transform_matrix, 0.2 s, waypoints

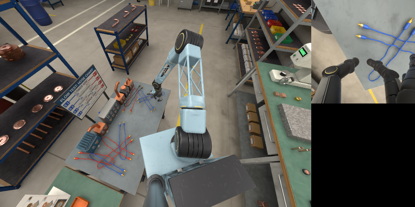R 661 -26 142, 0 1 -100, 87 49 1, 21, tips 0 -24 176, 30 125 156, 0 21 178, -30 125 156. Base. Head -16 58. Camera 8 182 1142, 51 -15 -85, -28 -96 0
matrix: -0.491 0.871 0.004 0.661 0.871 0.491 0.005 -0.026 0.002 0.006 -1.000 0.142; gripper: 0.021; thumb: 0.000 -0.024 0.176; index: 0.030 0.125 0.156; middle: 0.000 0.021 0.178; ring: -0.030 0.125 0.156
base: 0.000 0.000 0.000
head: -0.285 1.012

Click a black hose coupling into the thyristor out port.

matrix: -0.491 0.871 0.005 0.660 0.871 0.491 0.002 -0.025 0.000 0.005 -1.000 0.143; thumb: 0.000 -0.023 0.175; index: 0.030 0.124 0.157; ring: -0.030 0.124 0.157
base: 0.050 0.002 0.074
